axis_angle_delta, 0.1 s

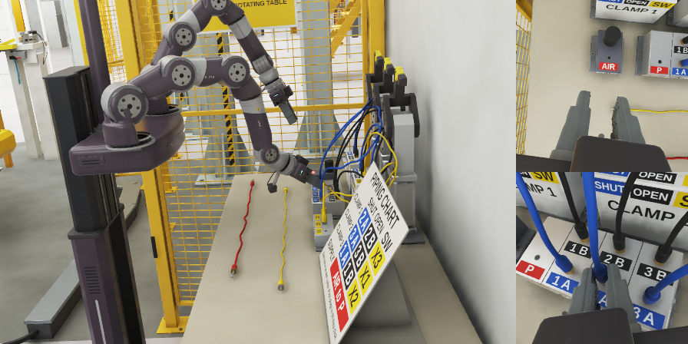R 559 100 95, 68 39 -62, 50 -87 0, 13. L 488 356 251, 41 -6 -91, -11 -99 2, 25. Base. Camera 521 -1586 702, -8 95 -31, 99 6 -8

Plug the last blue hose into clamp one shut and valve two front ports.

right position: 0.0 -0.1 -1.2; rotation: -0.41 0.91 0.08 0.2; gripper: 0.0
left position: 0.0 -0.1 0.0
base: 0.0 0.0 0.0
